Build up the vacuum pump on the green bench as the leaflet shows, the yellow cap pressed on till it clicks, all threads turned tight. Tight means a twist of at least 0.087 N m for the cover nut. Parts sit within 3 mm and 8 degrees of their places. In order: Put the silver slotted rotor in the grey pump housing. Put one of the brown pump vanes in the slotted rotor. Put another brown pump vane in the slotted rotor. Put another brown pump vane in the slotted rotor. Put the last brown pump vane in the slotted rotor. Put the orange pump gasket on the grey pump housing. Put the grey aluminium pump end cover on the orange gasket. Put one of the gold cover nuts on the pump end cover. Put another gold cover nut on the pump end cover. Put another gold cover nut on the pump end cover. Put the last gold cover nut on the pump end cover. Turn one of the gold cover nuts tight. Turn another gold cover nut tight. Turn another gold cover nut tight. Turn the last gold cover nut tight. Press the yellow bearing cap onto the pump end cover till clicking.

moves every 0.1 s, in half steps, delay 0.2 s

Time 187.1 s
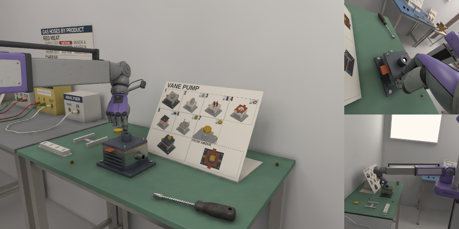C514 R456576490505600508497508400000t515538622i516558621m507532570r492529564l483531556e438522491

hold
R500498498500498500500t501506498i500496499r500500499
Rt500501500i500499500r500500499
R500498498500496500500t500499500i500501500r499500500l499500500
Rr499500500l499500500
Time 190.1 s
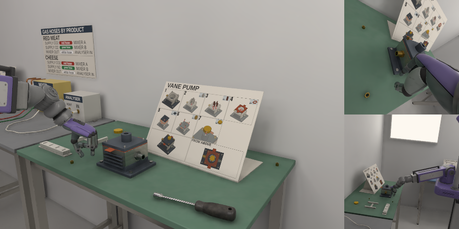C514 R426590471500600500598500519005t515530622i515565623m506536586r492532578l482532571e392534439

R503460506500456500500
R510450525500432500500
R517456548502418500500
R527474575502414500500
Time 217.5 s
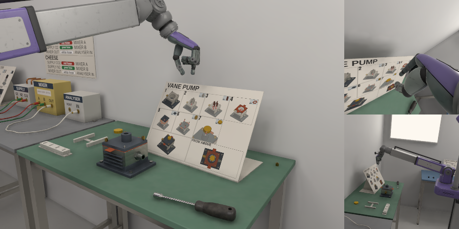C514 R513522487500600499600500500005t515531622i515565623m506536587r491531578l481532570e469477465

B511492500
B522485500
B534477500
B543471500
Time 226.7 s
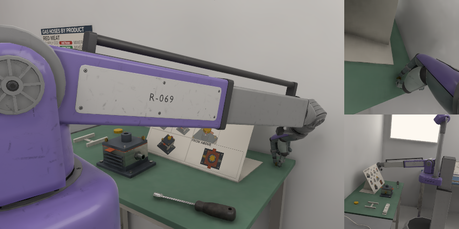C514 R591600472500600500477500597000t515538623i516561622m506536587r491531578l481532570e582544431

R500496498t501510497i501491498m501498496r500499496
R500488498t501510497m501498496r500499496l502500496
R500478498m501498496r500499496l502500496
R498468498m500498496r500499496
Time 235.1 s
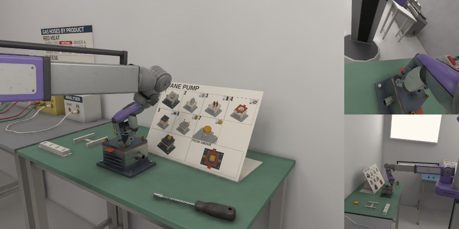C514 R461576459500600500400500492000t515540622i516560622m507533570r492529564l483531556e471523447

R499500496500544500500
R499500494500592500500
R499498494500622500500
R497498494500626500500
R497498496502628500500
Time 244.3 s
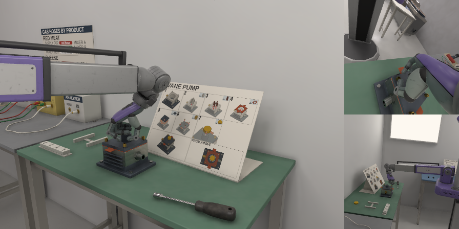C514 R461577460501600501400501492003t517532604i518564605m506536586r492532578l482533570e470524448

R498508498503472495500
R500504498503482495500
hold
hold
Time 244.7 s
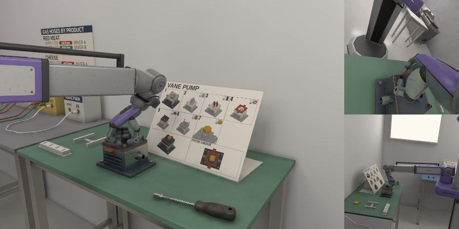C514 R460580460503600503405504469003t517532604i518564605m506536586r492532578l482533570e467525452

hold
Rt500502500i500498500
Rt500505500i500495499
hold
Ri501495499
Rt500502500i501495499
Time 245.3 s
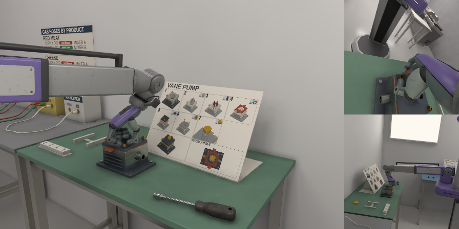C514 R461580460504600503406505466001t517533604i518562605m506536586r492532578l482533570e466525453

Rt500497500i501495499
Rt501501498i501497498r500499499
Rt501511493i502489492m500499497r500499496l501499498
R500498498500508502500t501512493m500498496l501499496
R502498500497548507500t501509496i501492496m500498496r500499496
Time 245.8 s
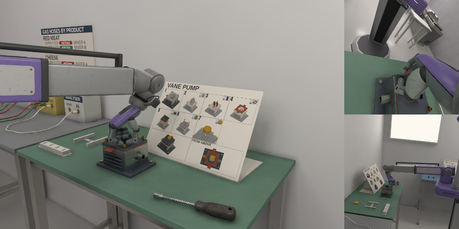C514 R460580460504600503406505466000t518535604i519557604m506536586r492532578l482533570e466525453

R504500499493594509500t501509495m500498496r500499496l501499496
R504500497495624509500t501510495i500491495m500499496r500499496
R503502495499632504500r500499496l501500498
R503502493502634502500
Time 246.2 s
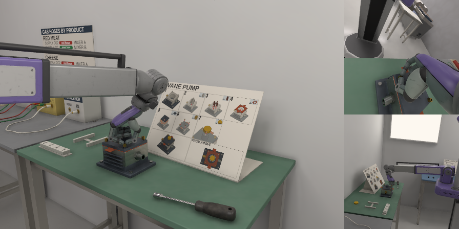C514 R461579460502600500400502494000t518537604i521555603m506534582r492530574l482531566e470526448

R503502493502636500500t501511493i499490493m500500498r500500497l501500499
R501502494502634500500
R501502492502634500500t501512492i499489492m500500498r500500497l501500499
R501502492502634498500
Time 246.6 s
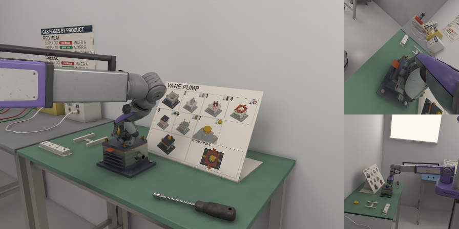C514 R462579460500600499430501571000t518538604i522555603m506534579r492530571l483531563e465526427

R499504492500634498500t502513491i501487491m500499498r500500497
R499502492500626498500t502514490i501486490l501500500
R499502492502616498500
R499504494502610498500t502516490i503485490m500500499r499500497l501500499
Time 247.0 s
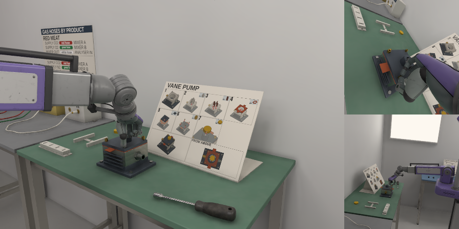C514 R462579459499600499511501599000t518538604i521556603m507534577r492530569l483531562e444525415

R497504494502612498500
R497504494500614498500t502517488i503484489m500500499
R497504494498620498500
R497504494498628498500t502518487i504483488m500500498r500500497l501500500
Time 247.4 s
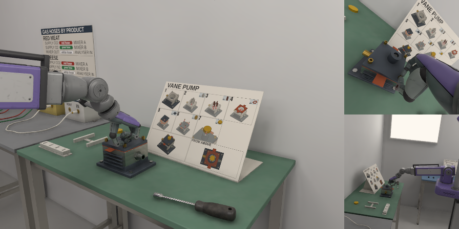C514 R461579459498600500576501566000t518538604i519556603m507533575r492529568l483531560e428525418

R495504497500632498500
R495504497502634500500t502519486i504482487l501500499
R495504497504634501500t502520485m500500499r500500497
R497504496507634505500
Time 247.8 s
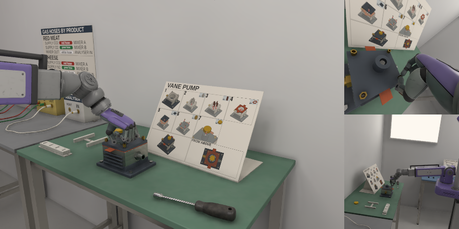C514 R461579458499600501599501490000t519538604i519556603m507533574r492529567l483531560e420525435

R498504498507632507500t502521483i505481485m500500498
R498504498505634507500
R498504500501634510500t502523482l501500499
R498504500501620508500
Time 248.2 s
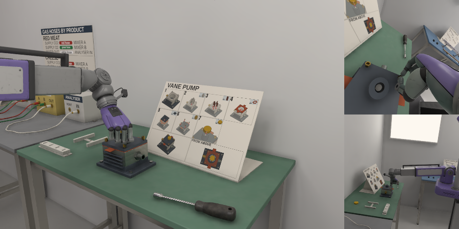C514 R460579459500600507556506417000t519537605i519555603m507533573r492529565l483531558e429525454

R500504498501576506500t502523480i505480484m500499499r499500498
hold
hold
hold
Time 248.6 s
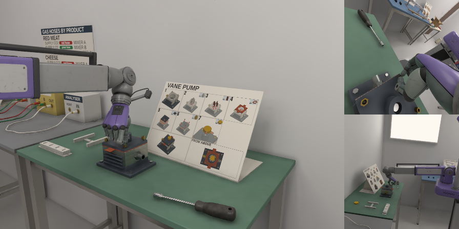C514 R460579459502600508485508401000t519537605i519555603m507533571r492529565l483531557e445524463

Rt501517488i503486490r500500499l501500500
R499504496500498502500t500504497i501497498r500500499l501500500
Rt500499500i500501500r500500501l500500501
R499504496500490500500r499500500l500500501
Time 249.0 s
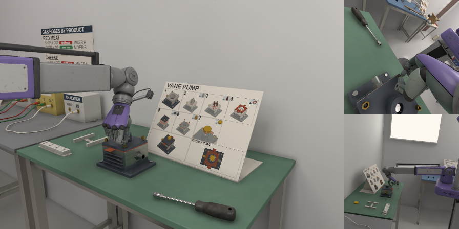C514 R460579459502600508483508402000t519537605i520555603m507532571r492529564l483531557e446524463

R499502496497450496500t500498500i499502501r499500500l501500500
R499502494497404494500l501500500
R499502494497374492500t500495502i499505502
R499500494495368493500t499492500i499510502m500502505r500500503l500501504
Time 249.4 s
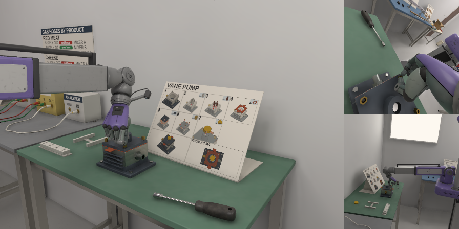C514 R460580459501600507502507400000t519536605i519556603m507532571r492529565l482530557e444524462

R501500496493366493500t498492500i499510502m500501506r500501507l500500505
R503500495491366493500t498498499i499505501m500503512r500501505l500501510
R503500495493366495500t499502499i499500500
R501498496497366494500t500504499m500501504r500501503
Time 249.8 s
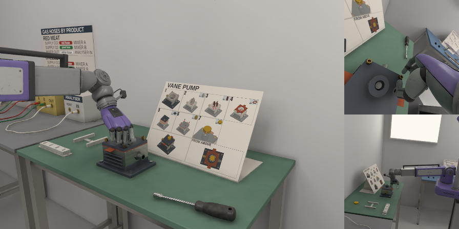C514 R460580458499600504577503436006t518528605i518566605m507533575r492529569l482531561e426525452

R501498496500366498500i500498499m500501503r499501503l500502504
R501498496502368498500i500499500m499501503r499501503l501501502
R504496497502374498500i500499500m499501504r499501503l501501502
R504496497504384497500l501501502
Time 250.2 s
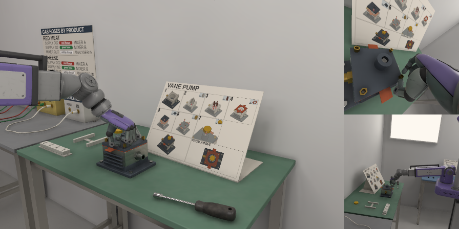C514 R461580458498600499598502517003t518531604i518565605m507535583r492531574l481532568e420526432

R504496499504388499500m500501502r500500502
R504498499504388501500
R504498501502386502500r500500501l501500501
R504498501502378502500
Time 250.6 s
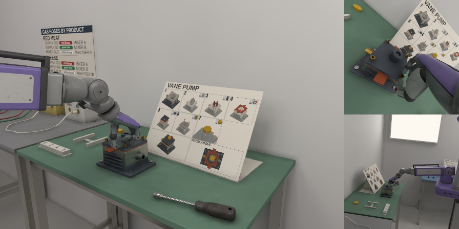C514 R461580458499600499559501581003t518532604i518564605m506536586r491531577l482533570e429525417

R503498504502370502500
R501498504502366502500
R499498504503366504500
R498496502501366504500
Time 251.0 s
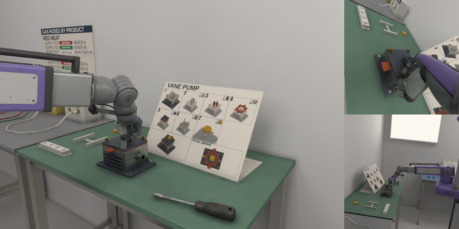C514 R462580459500600499483502599003t518532604i518564605m506536586r491532578l482532570e448526416

R498496500501364504500
R498498500500366502500
R496498501500368500500
R496498501501368494500
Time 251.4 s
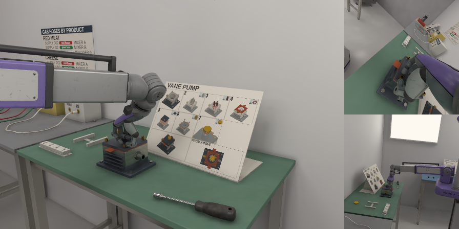C514 R461580459501600500414501550003t518532604i518564605m506536586r491532578l482532570e466526430

R494498499503380492500
R496498499501424494500
hold
R500496498
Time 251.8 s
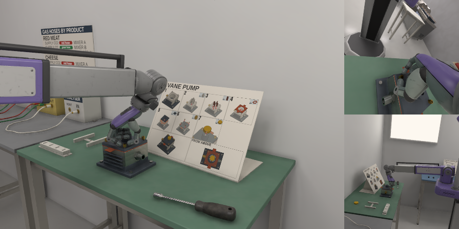C514 R461580460504600504404505472003t518532604i518564605m506536586r491532578l482532570e468526450

hold
Ri500499500
Rt500504500i501496499
Rt500505500i501495499
Ri501495499
Ri501495499
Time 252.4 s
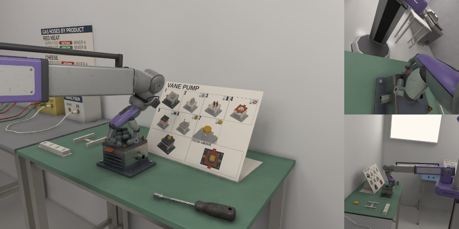C514 R461580460504600503406505466002t518532604i518563605m506536586r491532578l482532570e466525453

Rt500497500i501495499
Rt500498499i500499499
Rt501505496i501494496m500499498r500499497l501500499
Rt500503499i500497498m500498496r500499496l501499497
R502500498499534504500t500503499i500496498
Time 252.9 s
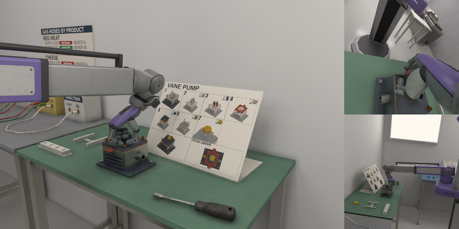C514 R460580460504600503406505466000t518534603i519557604m506536587r491532578l482532570e466525453

R504500497495582509500t500503499r500499497
R506502497495618509500
R503502495499632506500
R503502495500634502500
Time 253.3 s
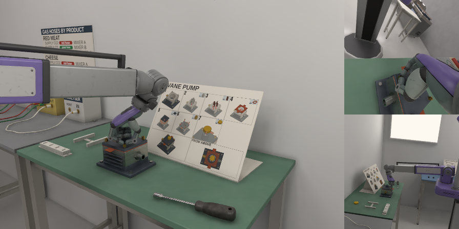C514 R461580460502600500400502497000t518537603i519556603m506535583r491530575l482531567e469526449

R501502494502634502500
R501502494502634500500t501503498i501495498m500500498r500500498l501500499
R501502494502634500500
R501502492502634500500t501505497i501494497r500500497
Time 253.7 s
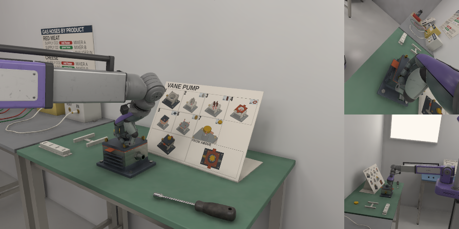C514 R462580460500600499434501575000t518538603i519556603m506535583r491530574l482531567e466526428

R499502492502634498500
R499504492502626498500t501507496i502492496m500499498l501500499
R497502492502620498500
R497504494502614498500t500508495i501490495r500500498l501500499
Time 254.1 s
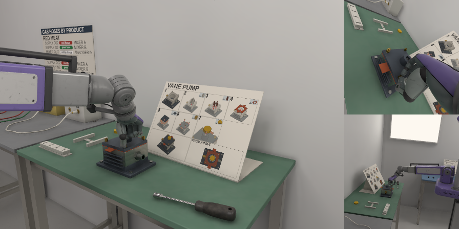C514 R462580459499600499514501599000t518538603i519556603m506535581r492530573l482531565e447526415

R493504495500612498500
R493504497500610498500t500510494m500500499r500500497l501500499
R493504497500618498500t502510493i497490494m500500498
R496504499500628498500
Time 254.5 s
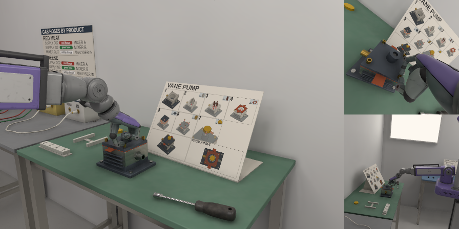C514 R461580458498600500578501563000t517538603i525555602m506534579r492530571l482531564e429525417

R498504498498632498500t504511492i498489493l501500499
R497504496500634500500t502513491i502487492m500499499r500499498
R498504498502634502500
R498504498507636503500
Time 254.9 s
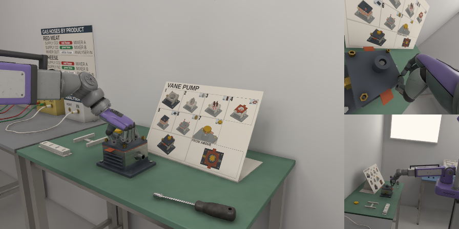C514 R461580458499600502599501486000t519538604i519556603m506534577r492530570l482531563e420525433

R498506498507634505500t501515489i503486491m500500498r500500498l501500499
R498506500505634507500
R500506500503634510500t501516488i503486490r500500497
R500504500501628510500t501517487i503485490m500500499
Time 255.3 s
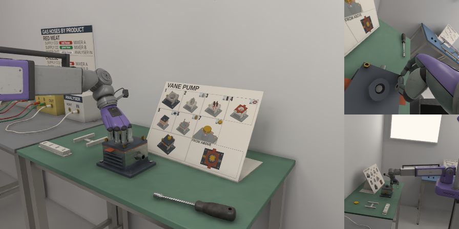C514 R460580459501600507553505415000t519538604i520556603m506533576r492529569l483530562e427525453

R500504500501588508500
R502504498499544504500t502518486m500500498r499500498l501501499
Rt502519486i503484489r499500497
Rt502519485i503483488
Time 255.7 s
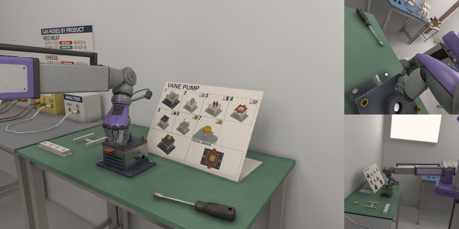C514 R460580459501600508485508401000t518538604i520555603m506533575r492529567l483530561e445525463

Rt502520484m500499499
Rt501512492i502490494r500500499
Rt500501499i500499499m500500501r500500501l500500501
R499504496502498500500t500499500i500501500m500501501
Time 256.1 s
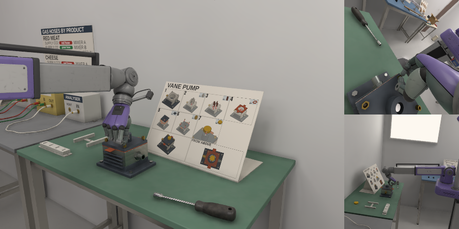C514 R460579459501600507483507402000t518538604i520555603m507533573r492529566l483531559e446525463

hold
R501504496500476500500t500498500i500502501l501500500
R501502494500432498500t500498500
R501500494497392494500t500495501i499506502
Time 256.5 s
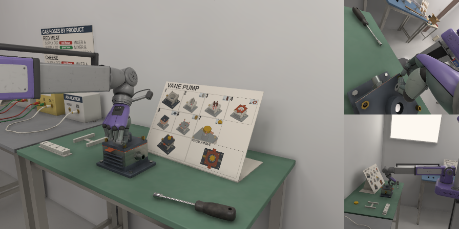C514 R460580459501600508484508402000t518537604i520556602m507533574r492529567l482531560e446525463

R499498494497372492500t499492501i498509502m500501503r500500503l500500502
R499500494495366491500m500500507r499501507l500501508
R501500494491366493500t499499499i499503500m500500507l500501506
R501500494491366493500t500502499m500502505r499501506l500501505
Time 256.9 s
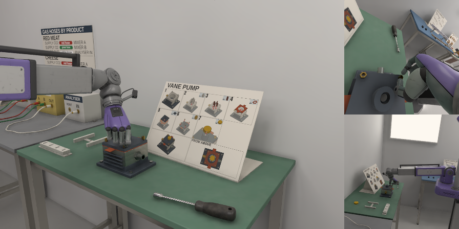C514 R460580459499600506550506414003t518530605i518563605m507534575r492529569l482531561e433525458

R501498496495366495500m500503505r500501503
R501498496499366496500i500499500m500501503r500501503l500501502
R504498497502368498500t500501500m500501503l500501504
R504498497502370500500m500500502
